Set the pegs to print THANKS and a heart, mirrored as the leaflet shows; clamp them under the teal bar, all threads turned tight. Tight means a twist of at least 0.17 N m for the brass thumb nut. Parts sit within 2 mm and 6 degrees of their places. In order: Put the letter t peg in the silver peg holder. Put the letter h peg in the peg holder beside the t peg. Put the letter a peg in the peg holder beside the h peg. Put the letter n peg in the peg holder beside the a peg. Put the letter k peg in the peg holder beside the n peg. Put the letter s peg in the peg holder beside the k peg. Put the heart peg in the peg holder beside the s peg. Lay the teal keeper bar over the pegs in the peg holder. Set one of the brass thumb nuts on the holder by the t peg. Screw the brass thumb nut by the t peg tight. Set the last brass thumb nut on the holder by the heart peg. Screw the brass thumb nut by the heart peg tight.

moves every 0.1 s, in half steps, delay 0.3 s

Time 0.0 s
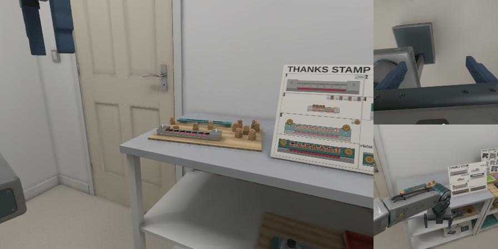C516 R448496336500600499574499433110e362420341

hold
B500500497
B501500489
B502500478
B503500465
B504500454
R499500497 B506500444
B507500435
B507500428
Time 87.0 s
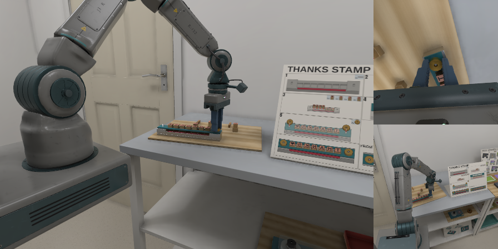C516 R527557434500600500430500429023e459443427

R500502500500436500506
R500500500500400500500
R501498498501388498500
R500498500501386498500
R500500500500386500500
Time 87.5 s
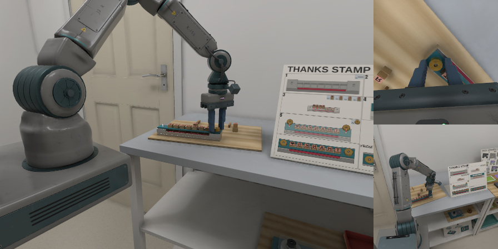C516 R527557434500600500427500432029e460442425

R500500500500386500500
R500500500500386500500
R500500500501410498500
R500498500501452498500
R500500500500510500490
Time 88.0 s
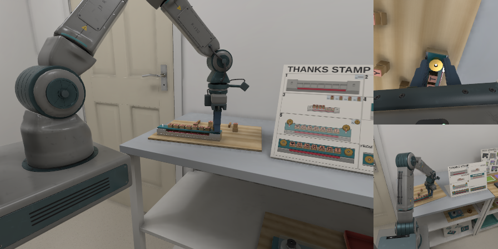C516 R527557434500600500517500401029e464439416

R500500500499564502500e486506527
R499502502499600502500
R500502500500612500500
R500502500500614500500
R500502500499614502495
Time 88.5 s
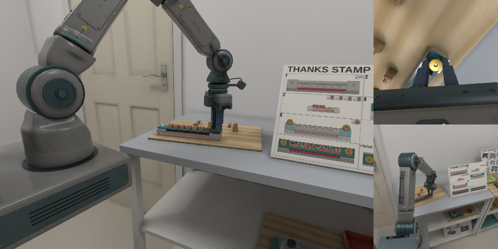C516 R527557434500600500520500402023e463439418

R500502500499614502500
R500502500500614500500
R502502501500590500500
R502502501500548500500
R500502500500492500510
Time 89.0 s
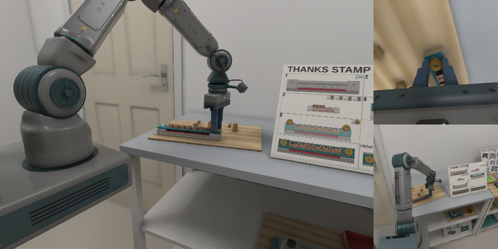C516 R527557434500600500430500429023e459442427

R500502500500436500506
R500500500500400500500
R501498498500388500500
R500498500500386500500e516488470
R500500500501386498500
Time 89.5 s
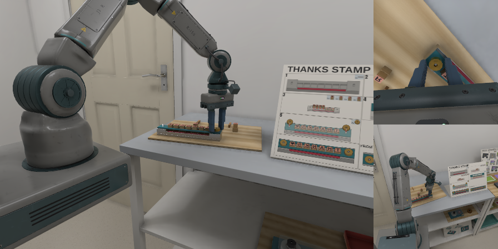C516 R527557434500600500427500431029e460442425

R500500500501386498500
R500500500500386500500
R500500500500410500500
R500500500500452500500
hold
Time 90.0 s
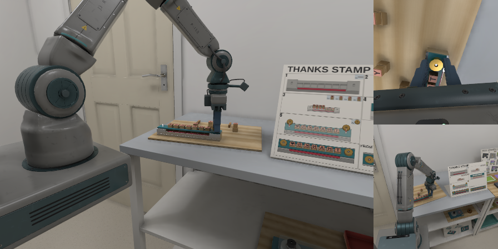C516 R527557434500600500517500401029e464439417

hold
hold
R500500500500544500490
R500500500500588500500
R499500502500612500500
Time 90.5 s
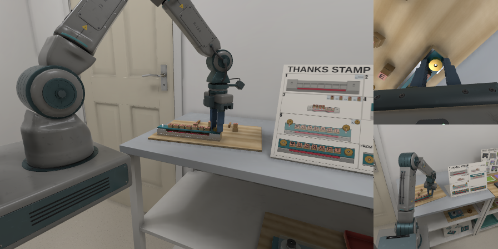C516 R527557434500600500546500411029e465438415

R500500500500614500500
R500500500499614502494
R500500500499614502500e478518541
R500500500500614500500
R500500500500606500500
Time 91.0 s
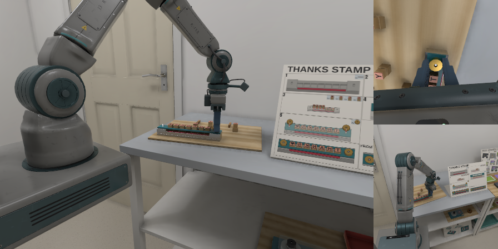C516 R527557434500600500471500404023e461441422

R500500500500570500500
R500500500500522500510
R500500500500462500505
R500500500500416500500
R500500500500390500500
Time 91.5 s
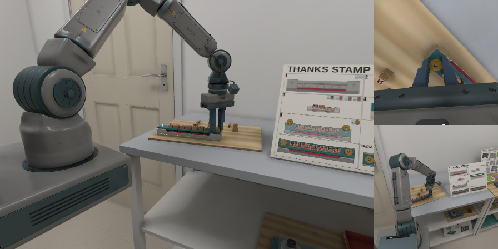C516 R527557434500600500411500454024e458444429

R500500500501386498500
R500498500501386498500
R500498500500386500500
R500498500500386500500
R500500500500394500500
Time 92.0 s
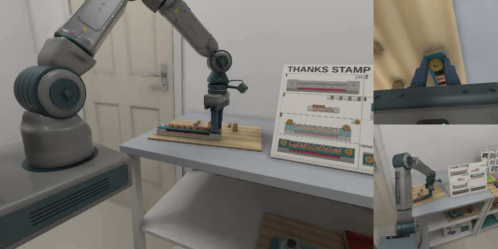C516 R527557434500600500468500405028e462440421

R501500498500430500500
R500500500500478500490
R499500502500538500500e490502517
R500500500500584500500
R500500500500610500500
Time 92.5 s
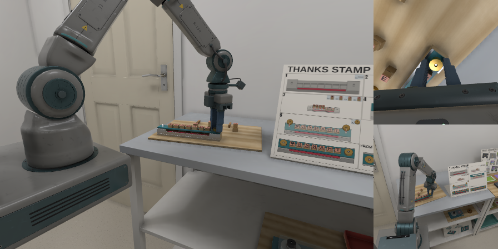C516 R527557434500600500546500411025e465439415

R500500500500614500495
R499500502499614502500
R499500502499614502500
R499500502500614500500
R500500500500606500500
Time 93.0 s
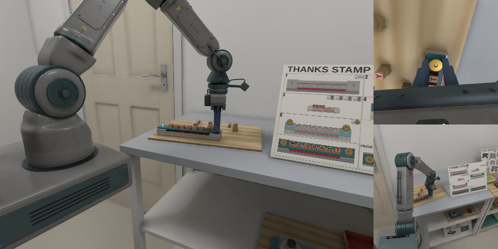C516 R527557434500600500472500404023e461441422

R500500500500570500500
R500500500500522500510
R500500500500462500506e503496492
R500500500501416498500
R501500498501392498500
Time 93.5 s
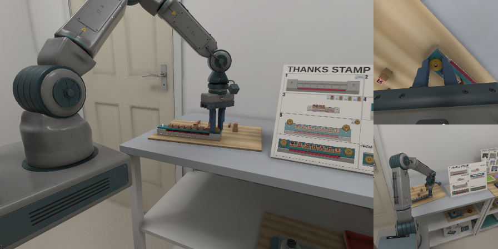C516 R527557434500600500412500453025e458443429

R501500498500386500500
R500500500500386500500
R499500502500386500500
R500498500501386498500
R501500498501394498500
